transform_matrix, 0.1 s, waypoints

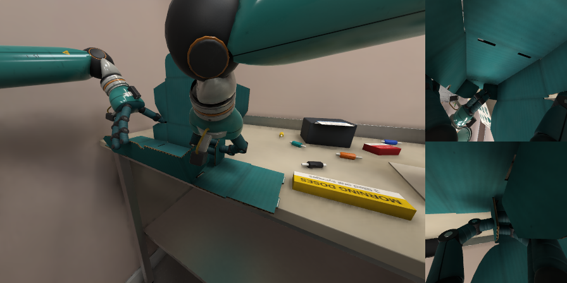R 482 137 36, 65 17 -74, -11 98 14, 0, tips 0 -10 129, 12 6 130, -12 5 130. L 476 323 51, 5 -62 -79, 99 14 -5, 126, tips 0 102 125, 12 -103 128, -12 -100 131. Base. Head 22 19. Camera 190 35 161, 88 35 -32, 37 -93 0
right matrix: -0.750 -0.108 0.652 0.482 0.009 0.985 0.174 0.137 -0.661 0.136 -0.738 0.036; gripper: 0.000; thumb: 0.000 -0.010 0.129; index: 0.012 0.006 0.130; middle: -0.012 0.005 0.130
left matrix: -0.145 0.988 0.050 0.476 0.774 0.145 -0.616 0.323 -0.616 -0.051 -0.786 0.051; gripper: 0.126; thumb: 0.000 0.102 0.125; index: 0.012 -0.103 0.128; middle: -0.012 -0.100 0.131
base: 0.000 0.000 0.000
head: 0.382 0.325

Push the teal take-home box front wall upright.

right matrix: -0.751 -0.115 0.650 0.483 0.004 0.984 0.179 0.139 -0.660 0.137 -0.738 0.034; thumb: 0.000 -0.002 0.126; index: 0.012 -0.002 0.125; middle: -0.012 -0.003 0.125
left matrix: -0.177 0.980 0.088 0.481 0.769 0.193 -0.610 0.315 -0.614 -0.041 -0.788 0.047; thumb: 0.000 0.102 0.124; index: 0.012 -0.101 0.130; middle: -0.012 -0.098 0.132
head: 0.379 0.325
